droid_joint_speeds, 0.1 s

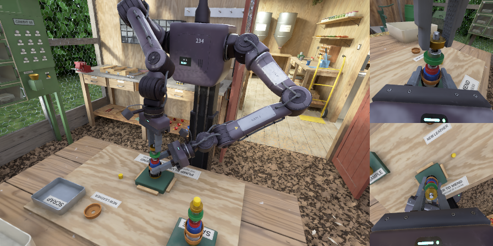R joints 115 -11 -135 75 -45 36 -161, 513 58 174, -1 0 -100, -31 -95 0, 29. L joints 39 53 -88 103 15 -6 54, 517 55 89, 67 -66 -35, -70 -71 1, 48. Torso joints 833. Base. Camera 948 388 540, -80 -40 -45, -47 88 5

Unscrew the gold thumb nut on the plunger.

[-0.20, 0.06, 0.30, -0.16, -0.53, -0.19, 1.34, 0.64, 0.00, 0.00, 0.00, 0.00, 0.00, 0.00, 0.00, 0.63, 0.000, 0.000, 0.000, 0.00]
